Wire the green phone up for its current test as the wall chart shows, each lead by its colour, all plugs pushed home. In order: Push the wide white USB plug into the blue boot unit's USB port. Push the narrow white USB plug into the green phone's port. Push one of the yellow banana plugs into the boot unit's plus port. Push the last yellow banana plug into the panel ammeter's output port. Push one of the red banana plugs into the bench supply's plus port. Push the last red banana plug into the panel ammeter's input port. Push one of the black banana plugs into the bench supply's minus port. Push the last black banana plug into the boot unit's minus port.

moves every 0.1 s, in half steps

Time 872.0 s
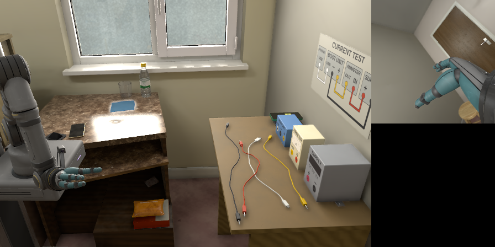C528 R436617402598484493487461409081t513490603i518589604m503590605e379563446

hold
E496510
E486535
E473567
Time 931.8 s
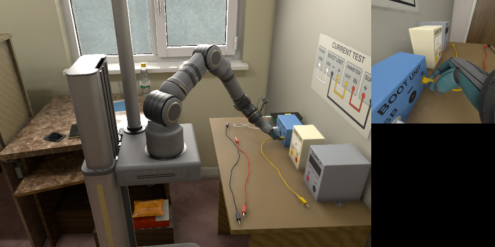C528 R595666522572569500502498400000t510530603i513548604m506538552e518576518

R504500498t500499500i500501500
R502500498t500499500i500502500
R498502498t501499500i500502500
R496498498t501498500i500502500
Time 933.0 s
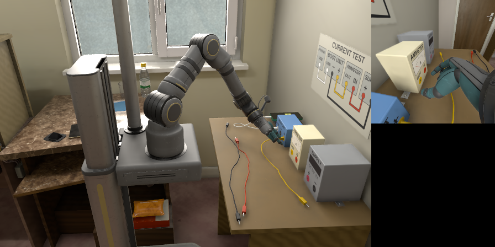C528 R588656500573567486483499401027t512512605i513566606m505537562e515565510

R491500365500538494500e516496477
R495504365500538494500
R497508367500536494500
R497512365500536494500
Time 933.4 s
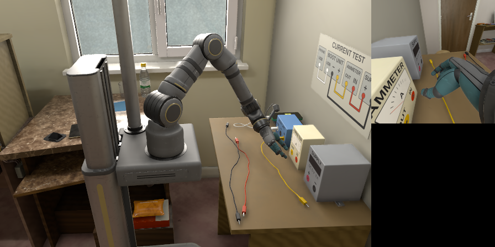C528 R587656477571564471462500407027t512512605i512566606m505537562e519564506

R497516367500536494500
R499520368500536494500
R499524370500536494500
R501530376500534494500
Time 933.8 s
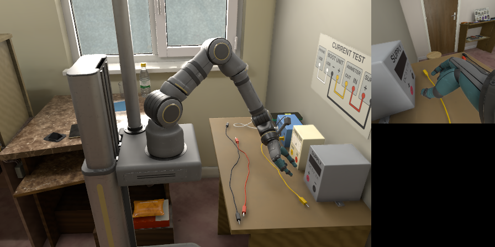C528 R587659455566562457444502417027t512512605i512566606m505537562e525568500

R499536396500530496500
R500540422500522496500
R499530454500514498500
R500516478
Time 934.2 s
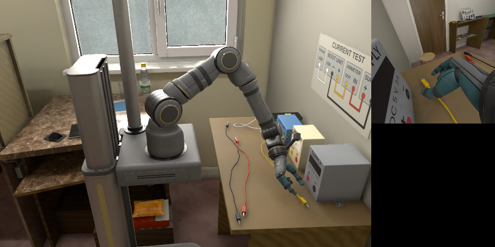C528 R587666440560560448433503426027t512512605i512566606m505537562e532574496

hold
hold
hold
R507510488t500505500i500495500
R514520479
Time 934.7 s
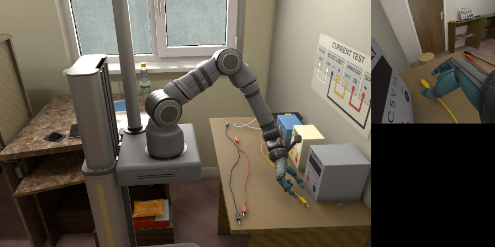C528 R587666439560560447432504427026t512512605i512565606m505537562e533575495

R516528475t500505500i500494500
R513530481t500505500
R507526488500498500500t501506499i501493499e512526501
R502520494t500502500i500499500e506518506
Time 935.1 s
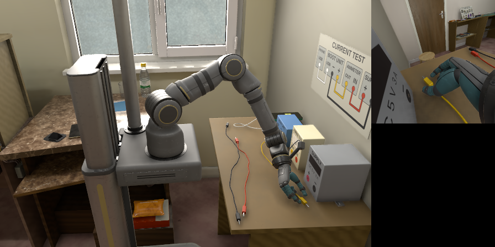C528 R589671435560560447432503427017t513519605i513559605m505537562e536580494

Re502510506
R500504498
hold
hold
Rt500506500i500496500
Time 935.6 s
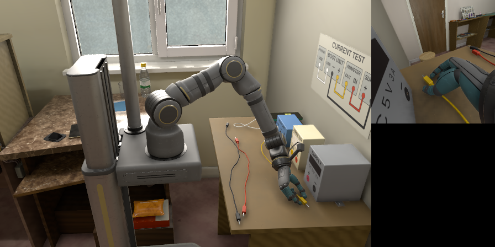C528 R589672435560560447432503426016t513519605i513558605m505537562e536581495

hold
Ri500495500
Rt500505500i500495500
Rt500505500i500495500
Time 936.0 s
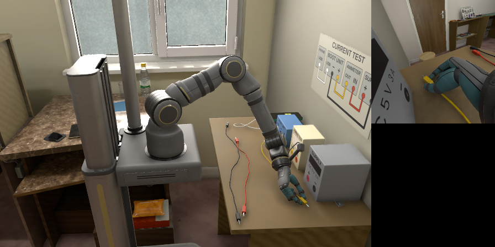C528 R589672435560560447432503427008t513525605i513554606m505537562e536581495

Rt500505500i500494500
Rt500506500i500493500
Rt500505498i500494498
Rt501513495i502486494m500500498
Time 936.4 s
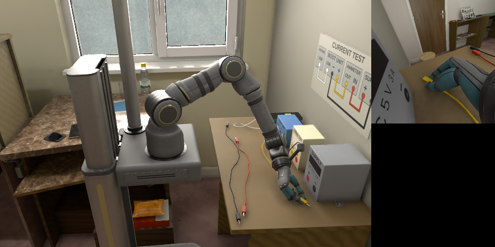C528 R589672435560560447432503427002t513529605i513551606m505537562e536581495

Rt503521490i504478489m500500497
R502496500t503523490i504477489
R500488498m500500497
R500474498t502519492i504481491
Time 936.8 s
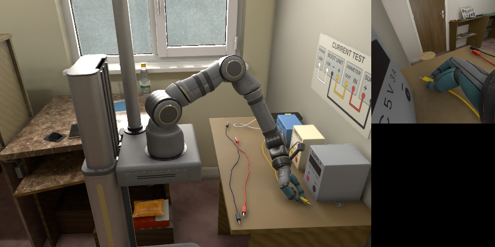C528 R589672435560560448432503426000t513530604i514549605m505537559e536581495

R500460498t501512496i502487495m500500497
R500458500t501510497i502490497
Rm500500497
hold
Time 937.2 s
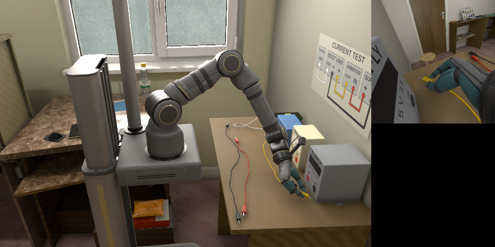C528 R589666435560560448432504426001t512530604i514550606m505537555e534576494

R500496498t502510497i501489496m500500498
hold
Rm500501498
hold
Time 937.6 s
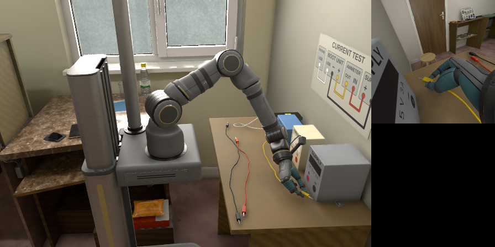C528 R589665435560560448432504426001t512530604i513549605m505537554e533576494

R497492512500494500500
R491476537500480500500
R485464567500466500500
R481466595500456500500
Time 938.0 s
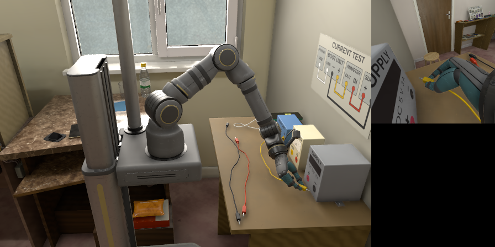C528 R588663440565560453439503421002t512530604i513549605m505538553e530572496

R480478609500452502500e440456550
R480488617500450502500e440466550
R482496619500450502500
R484500619502450500500
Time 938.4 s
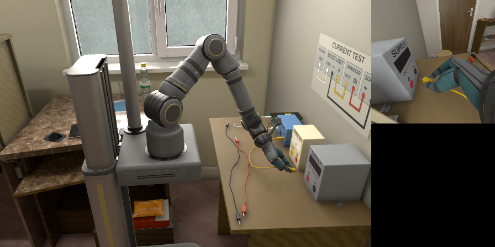C528 R585660462576561475467503406002t512530604i513549605m505538553e520565504

R486504619502450500500
R490508620502448500500
R498514616500450500500
R510520611500450500500
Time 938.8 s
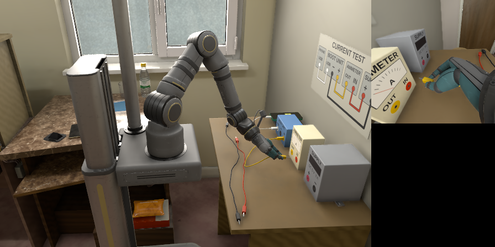C528 R583661480579561496492503400002t512530604i513549605m505538553e513563510

R521524596500458500500
R529526568502468502500
R529522540502482500500
R521516516
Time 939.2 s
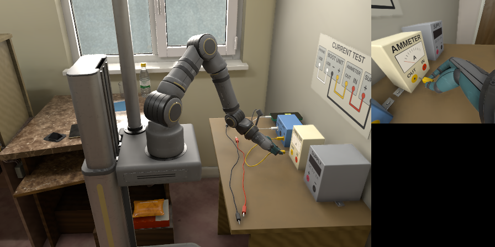C528 R587665494578561512512504401002t512530604i513549605m505538553e513567514

R510508505500496500500
hold
hold
R502498498
hold
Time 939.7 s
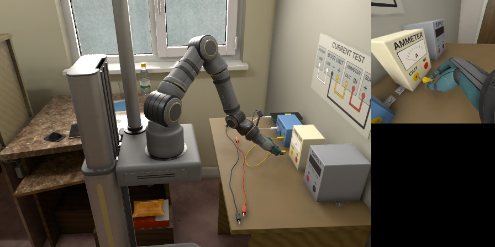C528 R589666495578561513514503401002t512530604i513549605m505538553e514568514

hold
R504498498500502498500
R508500499
R512500499500502496500
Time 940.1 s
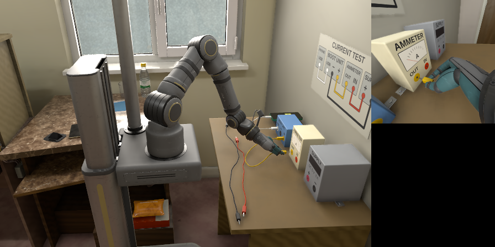C528 R589666495578561513514503401002t512530604i513549605m505538553e514568514

R512500499
R512500497
R512498499
R510500499
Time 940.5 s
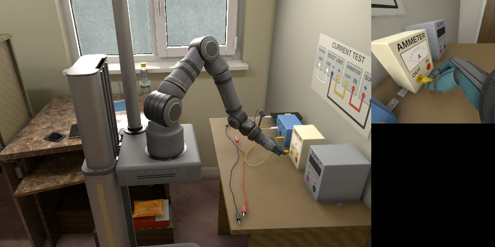C528 R591666495579560512513503401002t512530604i513549605m505538553e515569514

hold
R502500498
Rt503511496i502488495
Rt504514495i503486494
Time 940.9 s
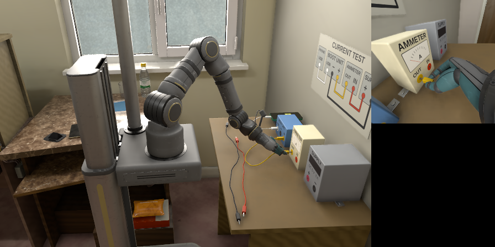C528 R592666495579560512513503401001t512530604i513549605m505538553e515569514

Rt503510497i502490496
R504500498
R508500499500500498500t503512496i501487495
R512502499500498496500t503511497i501488496
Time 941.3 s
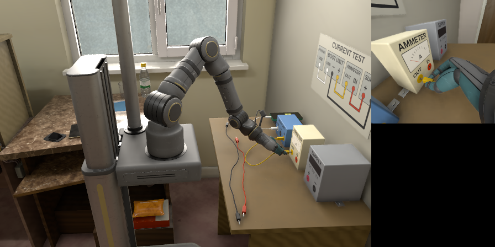C528 R592666495579560512513503401001t513530604i514549605m505538553e515569514

R516500499t503513496i502486495
R518500499t504516494i503484493
R520500497t504518493i504482492
R518500497t504520492i504480491
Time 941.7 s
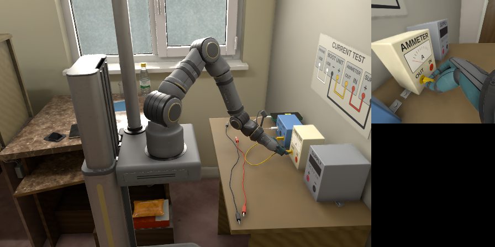C528 R594666495580558513514503401001t512530604i513549605m505538553e516570515

R520500499t505522490i505478490
R522502500
R526502500i504478490
R526502500
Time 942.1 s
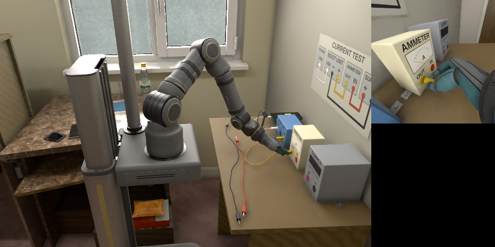C528 R595666495580559513514503401000t510531604i513549605m505538553e517571514

Rt505522491
R518500499
hold
R516500499
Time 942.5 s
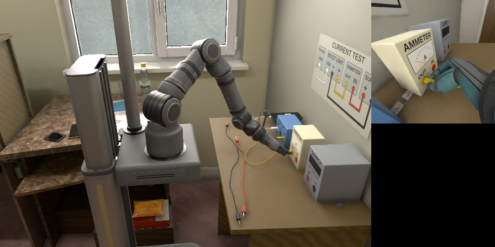C528 R596666495580559513514503401001t510530604i514548605m505538553e517571514

R514500499
R512500499
Re500506506
hold
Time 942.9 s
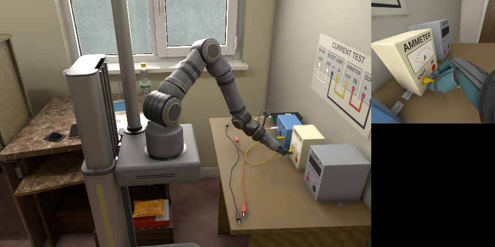C528 R595666495580559513514503401001t510530604i514548605m505538553e517571514

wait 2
R510500501t505519493i503483492
R508500501t502507498i501493498
R504500500500500500500t500499500i501500500
R502502500t500499500i500501500
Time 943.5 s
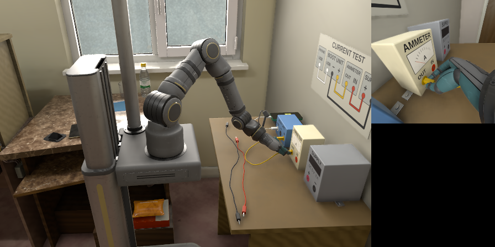C528 R595666495580558513514503401002t509529604i513549605m505538553e516571515

Rt500498500i500502500
R496498498t500498500i500502500
R484482493t501495500i500505500m500500501
R471466486500502500500t502490500i500512500m500498503
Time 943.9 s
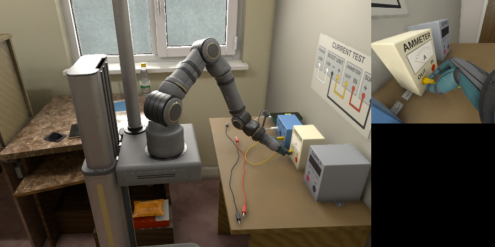C528 R595665495580559513514503401007t509526604i514552605m505538553e516570515

R460458475502516502500t502486500i499515500m500497505
R454458467502530504500t502489500i499511500m500499506
R451468458504542504500m500500505
R449474452504546506500t501497500i500502500m500501505
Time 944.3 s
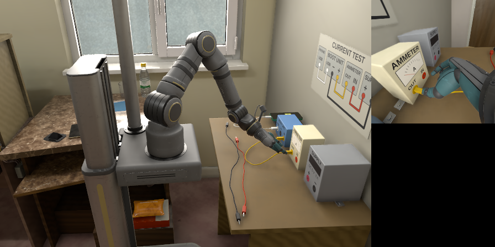C528 R588659490580560503501504400025t512513604i513566605m505536559e512563511

R450482448504548506500
R452486446504550506500
R454490445504550506500
R456494443504550506500
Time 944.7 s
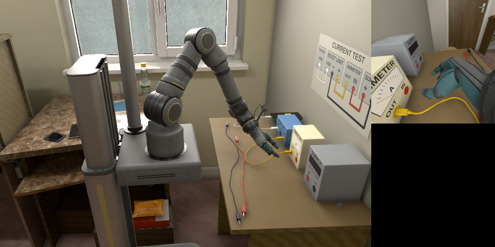C528 R580656482577562485476506403027t512512604i513567605m505536562e511560507

R456496443504548506500
R456498443504548506500
R456500443504548506500
R458500443504548506500
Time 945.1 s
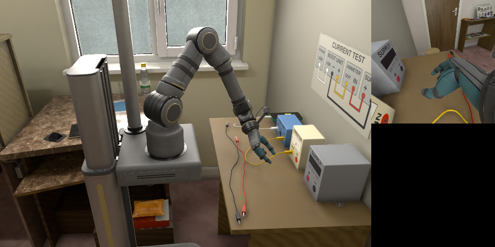C528 R571656471567565464447507415027t512512604i513567605m505537562e513558503

R458502441504550506500
R458502441504550506500
R458504439503550508500
R458506439503548508500
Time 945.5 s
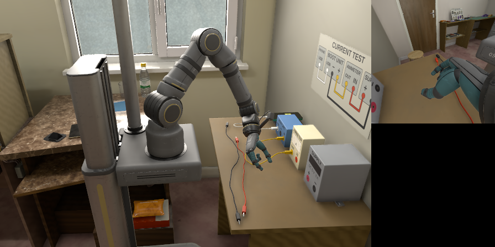C528 R564656461552568448425506434027t512512604i513567605m505537562e516559499

R460508439504548506500
R462508439504548506500e525512480
R460510439504548506500
R462510439504548506500
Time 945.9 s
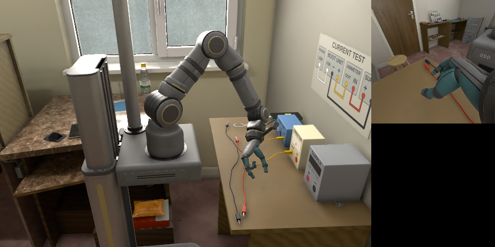C528 R556658450533571438410504457027t512512604i513567605m505537562e521560496

R460512439504548506500
R462514439504548506500e535518454
R462516439504548506500e536518438
R464522439504548506500e537522426
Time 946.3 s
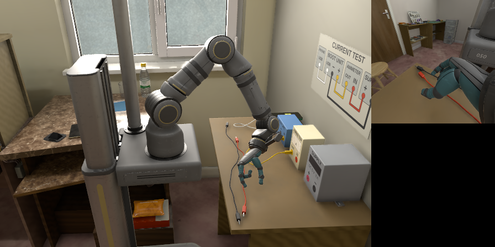C528 R549660440512573433401501483027t512512604i513567605m505537562e526563489

R468530444502544506500e535526424
R471534452502538504500e533530432
R482526469502526502500e521522453
R491514485e512512475
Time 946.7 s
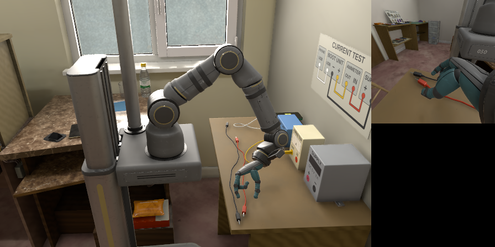C528 R544665432496574433400499505027t512512604i513567605m505537562e532568477

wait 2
R500500500
hold
R498504494t501506500i500495500
R495514482i500490500e506508478
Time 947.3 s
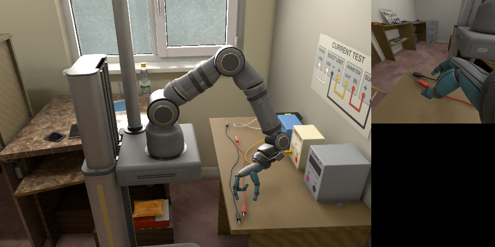C528 R543666431493574433400499508026t512513604i513566605m505537562e532568476

R492522475i500495500e508514470
R492528475t500504500i500495500
R495526482500502500500t500503500i500497500
R499522490t500503500
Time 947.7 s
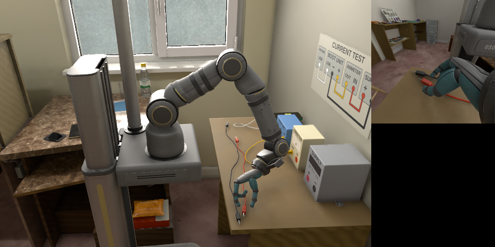C528 R542670428493574433400498508016t513519604i513558605m505537562e534570472

R500514496t500501500i500499500
Rt500505499i500494499m500500499
R500502500t500501500i500499500m499500500
Rt500504499i500496499m499500500
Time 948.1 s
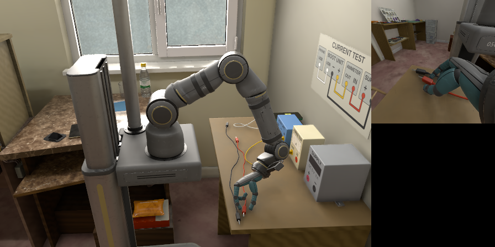C528 R542672427493574433400498509011t513522604i513554605m505536562e535572472

Rt500509498i501491497m500500498
Rt500500501i500502500m501500500
Rt500498501i500501501
Ri500504501
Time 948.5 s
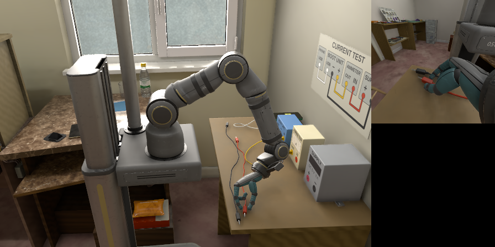C528 R542672427493574433400498509008t513524604i513553605m506536562e535572472

Rt501508498i501492498m500500499
Rt500502500i499500500m499500501
Rt499504500i499499501
Rt499500500i500502500m500500501
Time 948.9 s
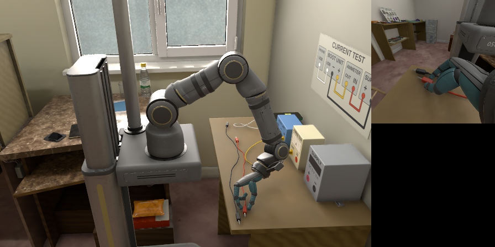C528 R542672427493574433400498509005t513526604i513552605m505536562e535572472

Rt501511497i502490497m500500498
Rt502520493i503481492m500500497
Rt500499501i499502501m500500501
Rt501507498i501494498m500501500
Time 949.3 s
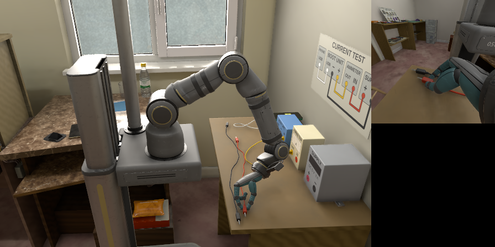C528 R542672427493574433400498509001t513530604i513549604m505536561e535572472

Rt502516494i503486494m500500498
Rt503520491i504481491
R500498500t502519492m500500497
R500492500t502520492i504481492m500500497
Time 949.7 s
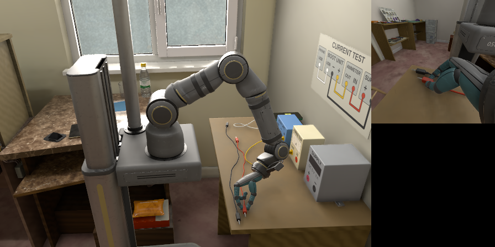C528 R542672427493574433400498509000t513531603i513549604m505537559e535572472

R500480500
R500466500m500500497
R500456498
R500464498
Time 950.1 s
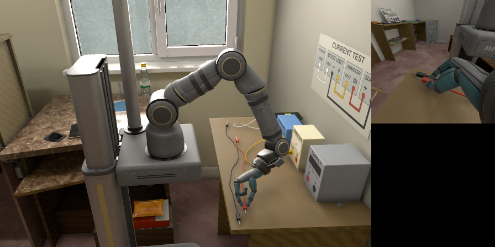C528 R542667427493574433400498509000t513531603i513549604m505537555e533569472

Ri504480491m500500498
hold
hold
hold
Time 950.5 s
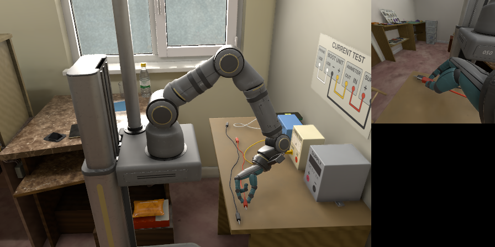C528 R542665427493574433400498509000t513531604i513549604m505537554e531567472

R508486507500484500500
R517474515500468500500
R528468524500454500500
R536474529500450500500
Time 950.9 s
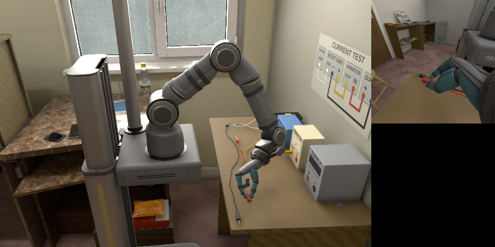C528 R545661430504574433400499492000t513531604i513549604m505537554e529564474

R540482531500448500500
R544490533500448500500
R544494533498450500500
R544496531498450500500
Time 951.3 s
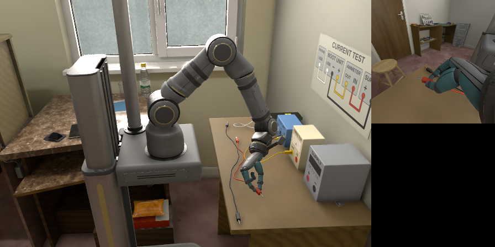C528 R552659435522574436406498466000t513531604i513549604m505537554e525560479

R544496531500450500500
R546498531500448500500
R546500531500448498500
R546502529500450498500
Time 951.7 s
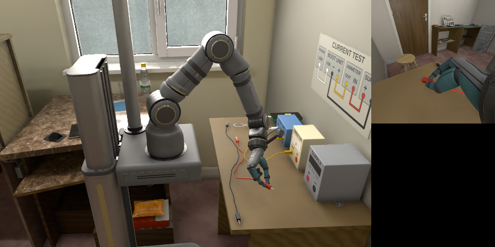C528 R560659440539574445420498440000t513531604i513549604m505537554e523559483

R546502527500450498500
R546502527500450500500
R546504527500450500500
R548506527500450500500
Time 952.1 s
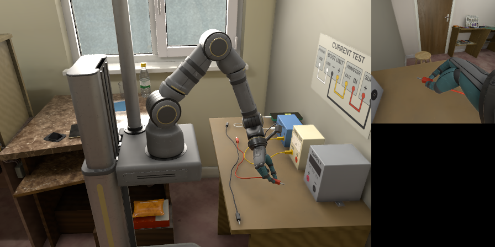C528 R568660445554574458440498420000t513531604i513549604m505537554e522558486

R548508525500450500500
R550508524500448500500
R549510521500448498500
R549512519500448498500
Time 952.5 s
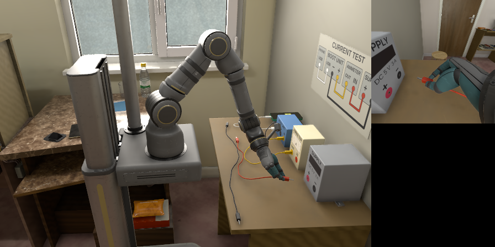C528 R578661451564573478469498405000t513531604i513549604m505537554e521558487

R551514520500450498500
R551516516500452500500
R549518511500460500500
R546518507500470500500
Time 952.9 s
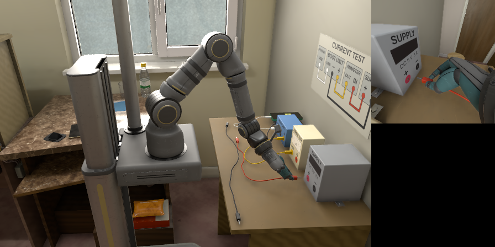C528 R586664454568573495495498400000t513531604i513549604m505537554e523560487

R532514504
hold
hold
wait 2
R504498498
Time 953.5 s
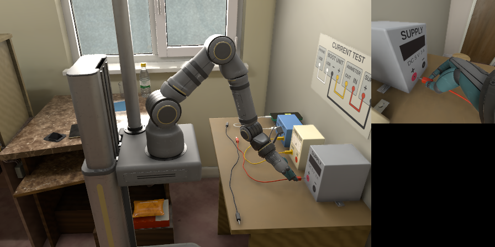C528 R589666455568573499500498400000t513531604i513549604m505537554e525562487

R510498499
R512498499
R512498499
R512498499
